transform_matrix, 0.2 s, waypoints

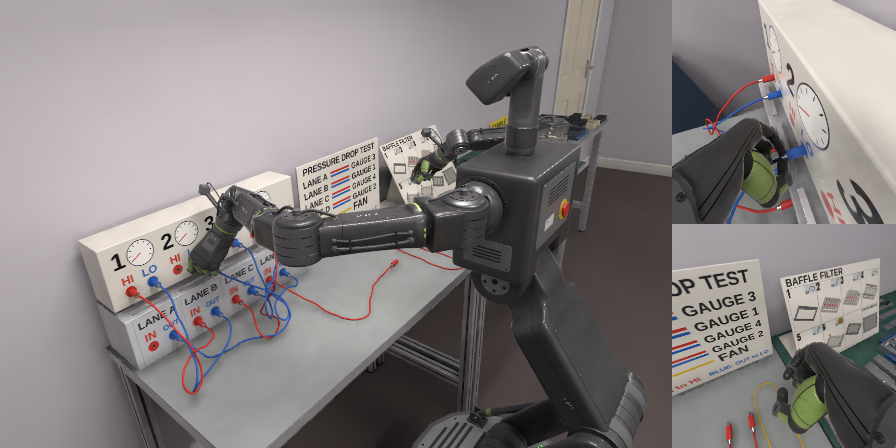R 493 -302 188, 35 46 -82, 71 -69 -9, 4, tips 17 33 107, 18 61 108, 6 43 74, -10 40 66, -22 39 59. L 616 461 170, 48 -22 -85, 2 -97 26, 0, tips 17 -40 104, 20 -55 109, 7 -45 62, -10 -43 56, -22 -42 51. Base. Camera -335 971 738, 63 -66 -42, -74 -67 -6
right matrix: 0.608 0.715 0.346 0.493 0.551 -0.693 0.464 -0.302 0.572 -0.091 -0.815 0.188; gripper: 0.004; thumb: 0.017 0.033 0.107; index: 0.018 0.061 0.108; middle: 0.006 0.043 0.074; ring: -0.010 0.040 0.066; little: -0.022 0.039 0.059
left matrix: 0.879 0.018 0.477 0.616 0.137 -0.967 -0.217 0.461 0.457 0.256 -0.852 0.170; gripper: 0.000; thumb: 0.017 -0.040 0.104; index: 0.020 -0.055 0.109; middle: 0.007 -0.045 0.062; ring: -0.010 -0.043 0.056; little: -0.022 -0.042 0.051
base: 0.000 0.000 0.000

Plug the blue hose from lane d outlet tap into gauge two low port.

right matrix: 0.606 0.715 0.348 0.492 0.551 -0.693 0.465 -0.303 0.573 -0.090 -0.814 0.189; middle: 0.006 0.043 0.075; little: -0.021 0.039 0.059
left matrix: 0.880 0.010 0.475 0.614 0.130 -0.967 -0.220 0.459 0.457 0.255 -0.852 0.172; thumb: 0.019 -0.050 0.099; index: 0.021 -0.042 0.100; little: -0.021 -0.041 0.052
